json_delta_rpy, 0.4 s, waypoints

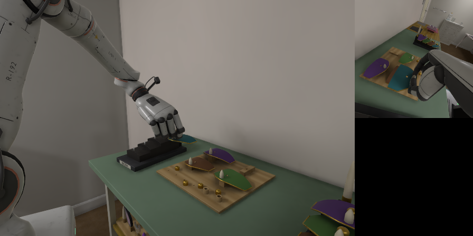R 537 292 130, 33 3 -94, 22 -97 5, 0, tips 24 50 154, 27 79 156, 9 64 89, -14 61 79, -31 59 72. Camera 227 -386 379, 42 88 -22, 90 -44 -1

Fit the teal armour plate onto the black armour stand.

{"arm": {"position": {"x": -115.7, "y": 93.9, "z": -9.6}, "rotation": {"roll": 0.3, "pitch": 0.3, "yaw": 5.3}, "thumb": {"thumb_x": 1.2, "thumb_y": 9.8, "thumb_z": -4.3}, "index": {"index_x": 1.4, "index_y": -8.9, "index_z": -4.3}, "middle": {"middle_x": 0.0, "middle_y": 0.0, "middle_z": -0.1}, "ring": {"ring_x": -0.2, "ring_y": 0.3, "ring_z": -0.4}, "little": {"little_x": 1.0, "little_y": 0.2, "little_z": -0.2}}}
